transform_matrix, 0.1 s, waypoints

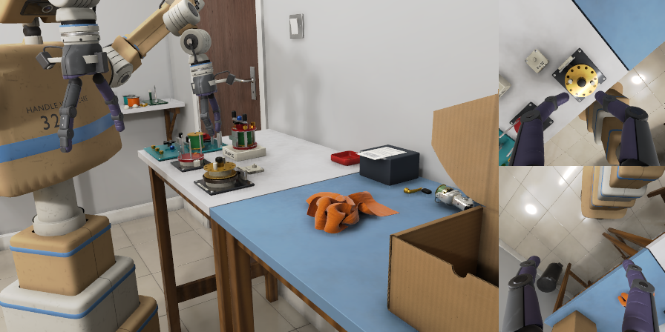R 335 -235 1083, 0 0 -100, 0 100 0, 126, tips 0 -74 146, 0 74 147. L 351 250 984, 15 -2 -99, 9 -100 3, 40, tips 0 29 146, 0 -28 146. Base. Camera 822 -867 1236, -31 91 -29, 95 30 -5
right matrix: -1.000 0.000 -0.003 0.335 0.000 1.000 -0.001 -0.235 0.003 -0.001 -1.000 1.083; gripper: 0.126; thumb: 0.000 -0.074 0.146; index: 0.000 0.074 0.147
left matrix: 0.985 0.090 0.150 0.351 0.094 -0.995 -0.017 0.250 0.147 0.031 -0.989 0.984; gripper: 0.040; thumb: 0.000 0.029 0.146; index: 0.000 -0.028 0.146
base: 0.000 0.000 0.000

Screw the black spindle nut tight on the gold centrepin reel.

right matrix: -1.000 0.000 -0.001 0.335 0.000 1.000 -0.001 -0.235 0.001 -0.001 -1.000 1.083
left matrix: 0.967 0.085 0.240 0.347 0.094 -0.995 -0.027 0.251 0.236 0.049 -0.970 1.021
